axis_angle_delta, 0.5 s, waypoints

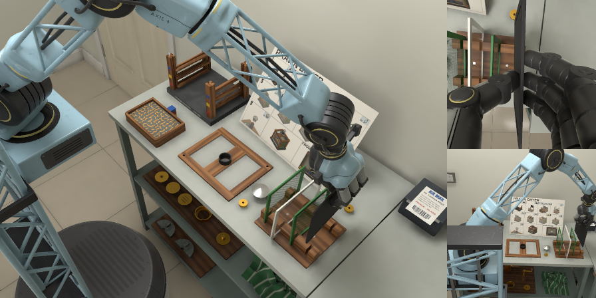R 495 -679 241, 28 -10 -96, 0 -99 10, 0, tips 0 -12 175, 30 9 177, 0 9 178, -30 9 178. Camera -138 -921 1066, 47 48 -74, 71 -71 0

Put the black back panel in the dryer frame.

position: 5.9 5.2 7.9; rotation: 0.01 0.02 1.00 14.9; thumb: 0.0 2.4 -1.3; index: 0.0 -1.2 -0.6; middle: 0.0 -1.3 -0.6; ring: 0.0 -1.4 -0.6
